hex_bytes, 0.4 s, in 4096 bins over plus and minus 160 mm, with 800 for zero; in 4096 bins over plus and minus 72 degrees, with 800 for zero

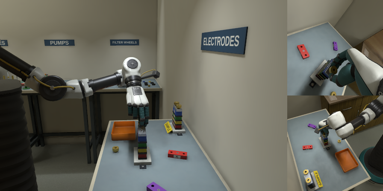R -9 295 714, 0 100 0, 26 0 -97, 19, tips 15 28 124, 24 62 125, 6 62 125, -10 41 63, -21 39 57. Base. Camera 432, 0 26 97, 100 0 0

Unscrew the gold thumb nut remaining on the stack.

7FD7FB7FD8027FF311F718008008007FF7E78018008008007F57FE7C57FA8017D6800800800
